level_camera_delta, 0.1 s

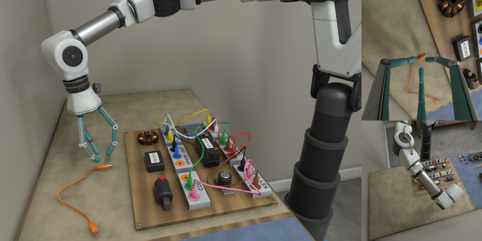R -227 434 659, 14 99 5, 75 -8 -66, 28, tips 0 -22 199, 15 9 200, -19 11 199. Base. Camera 474, 0 44 90, 100 0 0

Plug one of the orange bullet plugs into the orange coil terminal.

R500501500500500501499t500500500i500500500m500500500 B500500500
